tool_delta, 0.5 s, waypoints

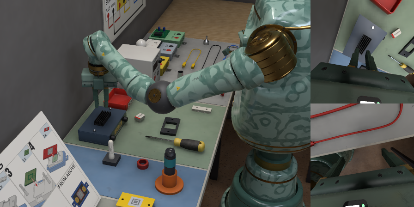R 362 908 1618, 0 100 0, 27 0 96, 110. L -172 790 1283, 0 100 0, 100 0 -1, 20. Base. Camera 900, 0 52 85, 100 -1 0

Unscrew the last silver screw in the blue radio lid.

R500500500 L472491502500500621500
